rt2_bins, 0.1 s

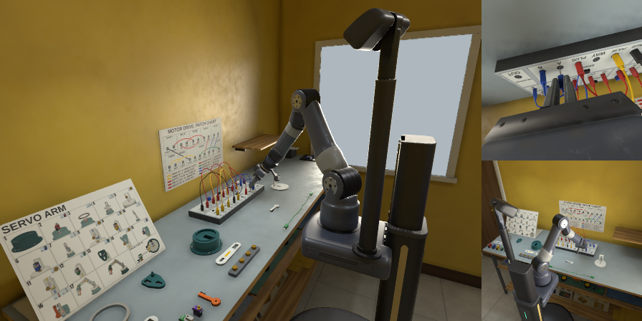R 549 -191 76, 61 7 -79, -11 99 0, 11. Base. Camera -106 1036 606, 49 -83 -27, -87 -50 -3

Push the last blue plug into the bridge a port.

0 128 128 127 128 128 128 255 128 128 128
